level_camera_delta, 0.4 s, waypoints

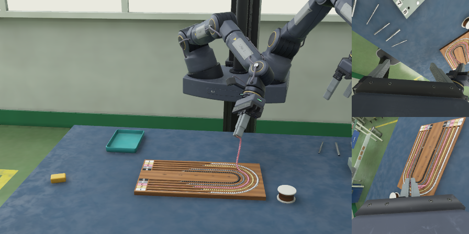R 190 536 1198, -39 68 -62, -38 50 78, 4. L 523 449 1306, -33 93 17, -77 -16 -61, 110. Camera 1494, 0 37 93, 100 1 0

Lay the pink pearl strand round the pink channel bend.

R426576512520526474496 L500500500
